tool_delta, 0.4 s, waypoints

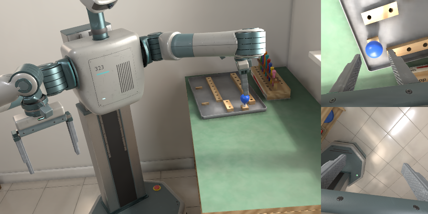R -382 545 750, 0 100 0, -85 0 -53, 128. L 340 719 1416, 12 99 -1, 9 0 100, 62. Base. Camera 833, -6 48 88, 99 12 0

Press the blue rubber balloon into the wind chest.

R500500500 L503500522500500501500 B501500500
